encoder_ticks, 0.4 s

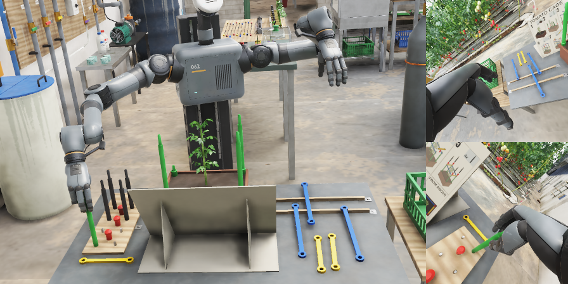R joints 43 72 -39 68 79 -49 3, 683 -534 167, 5 1 -100, 100 -1 5, 20, tips 17 28 124, 25 65 125, 6 65 125, -13 40 67. L joints 12 89 19 126 85 -87 39, 494 351 405, 0 0 -100, -100 0 0, 96, tips 17 13 122, 29 -106 123, 6 -107 125, -18 -107 121. Torso joints 545. Base. Camera 2014 -355 910, -90 16 -40, 21 97 -8
2540,2868,1599,2826,2949,1492,2081,20,17,28,124,25,65,125,6,65,125,-13,40,67,2187,3066,2270,3478,3012,1061,2489,96,17,13,122,29,-106,123,6,-107,125,-18,-107,121,545,0,0,2048

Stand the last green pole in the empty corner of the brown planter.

2540,2867,1599,2826,2950,1493,2081,6,17,35,124,25,57,125,6,56,125,-13,40,67,2188,3067,2269,3478,3012,1062,2489,96,17,13,122,29,-106,123,6,-107,125,-18,-107,121,545,0,0,2048
